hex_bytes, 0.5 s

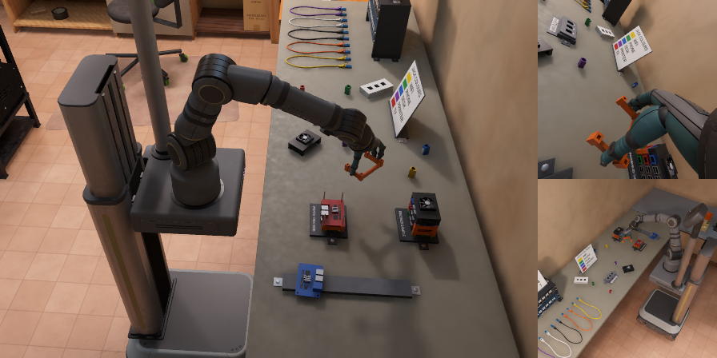R 256 877 955, 0 100 -1, 74 0 67, 81, tips 13 -9 104, 18 86 105, 3 85 105. Base. Camera 1000, 0 70 71, 100 -1 0

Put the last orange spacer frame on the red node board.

7FA5048157F77F53902B7800800800800800800800800800800800800
